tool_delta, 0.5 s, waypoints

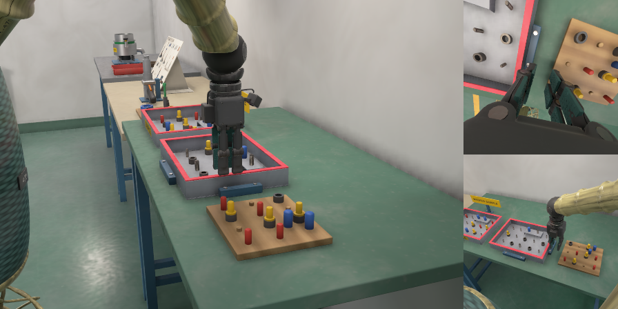R -17 336 968, 0 100 1, 29 1 -96, 27. Camera 428, -1 31 95, 100 2 0

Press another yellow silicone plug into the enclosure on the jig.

R483607511499500500500
